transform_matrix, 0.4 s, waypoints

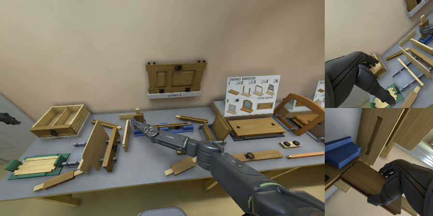R 636 107 132, 96 1 -27, -2 100 -5, 53, tips 12 7 104, 17 73 105, 3 73 105, -11 72 102, -24 75 92. L 362 468 430, 0 0 -100, -100 0 0, 81, tips 13 10 103, 18 -89 104, 3 -90 105, -11 -90 102, -24 -88 86. Base. Head -5 43. Camera 133 -5 716, 73 -7 -68, -9 -100 0
right matrix: -0.267 -0.024 0.963 0.636 -0.053 0.999 0.011 0.107 -0.962 -0.049 -0.268 0.132; gripper: 0.053; thumb: 0.012 0.007 0.104; index: 0.017 0.073 0.105; middle: 0.003 0.073 0.105; ring: -0.011 0.072 0.102; little: -0.024 0.075 0.092
left matrix: -0.001 -1.000 -0.002 0.362 -1.000 0.001 -0.002 0.468 0.002 0.002 -1.000 0.430; gripper: 0.081; thumb: 0.013 0.010 0.103; index: 0.018 -0.089 0.104; middle: 0.003 -0.090 0.105; ring: -0.011 -0.090 0.102; little: -0.024 -0.088 0.086
base: 0.000 0.000 0.000
head: -0.091 0.751

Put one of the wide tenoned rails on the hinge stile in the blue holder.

right matrix: -0.272 -0.024 0.962 0.636 -0.055 0.998 0.009 0.106 -0.961 -0.051 -0.273 0.116; gripper: 0.039; thumb: 0.018 0.033 0.100; index: 0.018 0.058 0.104; middle: 0.003 0.066 0.104; ring: -0.011 0.069 0.102; little: -0.025 0.075 0.092
left matrix: -0.001 -1.000 -0.001 0.363 -1.000 0.001 -0.001 0.468 0.001 0.001 -1.000 0.430
